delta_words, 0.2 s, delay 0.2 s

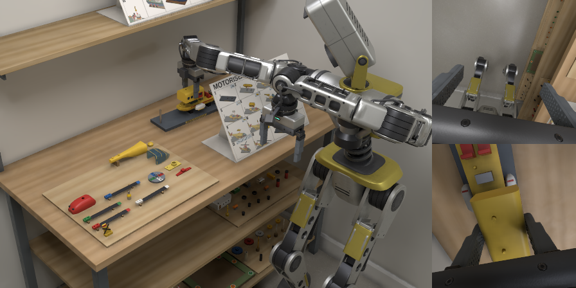R -82 1086 2086, 0 100 -1, 66 0 -75, 55. L 194 878 1358, 0 100 0, -71 0 70, 110. Base. Camera 1200, 1 54 84, 100 -2 0

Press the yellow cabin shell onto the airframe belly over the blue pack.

R right 16 down 16 away 36 tipaway 1 close 10 L right 0 B500500500
